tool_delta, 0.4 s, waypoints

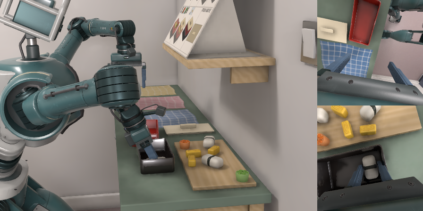R -21 454 1147, 42 91 5, 12 0 -99, 42. L -124 301 1526, 0 100 0, -100 0 -8, 110. Base. Camera 1281, -1 24 97, 100 2 0

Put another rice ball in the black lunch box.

R511500473 B500500500
